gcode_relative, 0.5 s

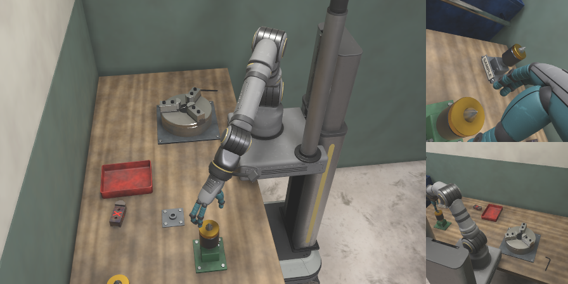R 305 442 189, -1 0 -100, 81 58 -1, 71, tips 12 -2 104, 20 81 106, 5 81 105. Base. Camera 381 1134 1085, -9 -73 -67, -99 12 0

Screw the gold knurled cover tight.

G91 G1 X-8.5 Y-11.0 Z29.2 A-0.1 B-0.1 C15.7 S70.6
